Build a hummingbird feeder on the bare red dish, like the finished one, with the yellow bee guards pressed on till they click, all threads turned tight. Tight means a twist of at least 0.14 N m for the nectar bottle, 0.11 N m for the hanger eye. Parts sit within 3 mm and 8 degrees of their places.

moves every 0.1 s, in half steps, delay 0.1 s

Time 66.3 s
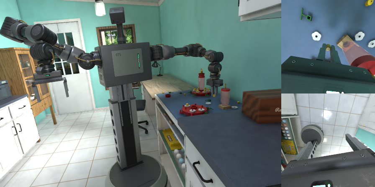C514 R394544434500600500410500456110e346458468 L636596551501600500554500416016e619508606

L416498416501490502500
L417498418501490502500
L418496416500490500500
Re502500499 L419496417498488501500e517490399
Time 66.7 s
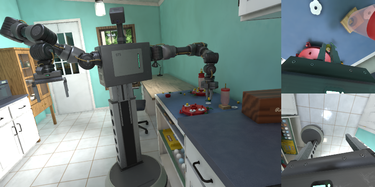C514 R394544434500600500410500456110e346458468 L617596531501600500561500421016e625506587

L421498419498488501500
L426502425499490503500
L438510437501492502500
L451514452500494500500
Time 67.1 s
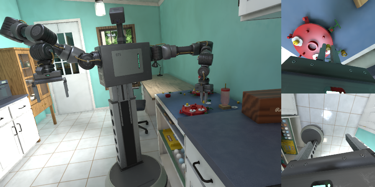C514 R394544434500600500410500456110e346458468 L603596517500600500566500425016e627505570

L469516470
L486518487
L496516495
L500510500
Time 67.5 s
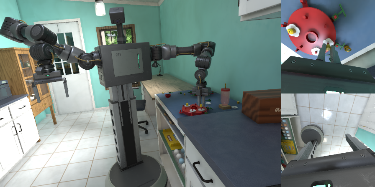C514 R394544434500600500410500456110e346458468 L597600511500600500568500427016e626508559

L500504500
L500502500
L500502500
hold
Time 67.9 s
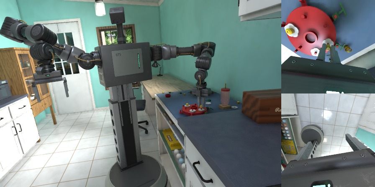C514 R394544434500600500410500456110e346458468 L597600511500600500568500426016e626508559

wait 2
L501500502
L499502503
L499504503
L501508502
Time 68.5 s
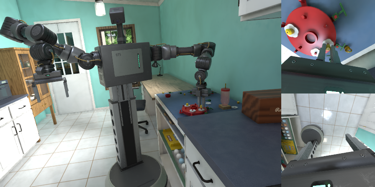C514 R394544434500600500410500456110e346458468 L597601512500600500568500426016e626508559

L501512502
L500512500
L500512500
L500512500
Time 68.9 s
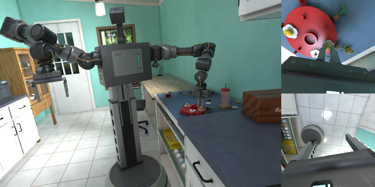C514 R394544434500600500410500456110e346458468 L597603512500600500568500427016e626509559

L500512500
L500514500
L500520500
Le499502494
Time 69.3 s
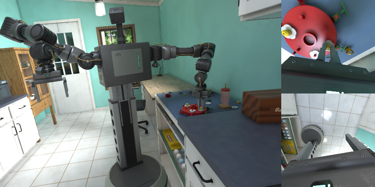C514 R394544434500600500410500456110e346458468 L597604512501600500568499427016e626510558

L501520502
L501514502
L501510502501500502500
L501504502
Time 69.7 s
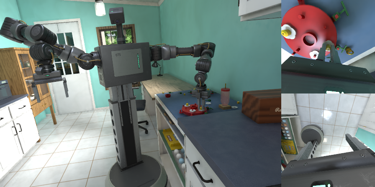C514 R394544434500600500410500456110e346458468 L597604512501600500568499427016e626509558

L501500502
L500496500
L500494500
hold
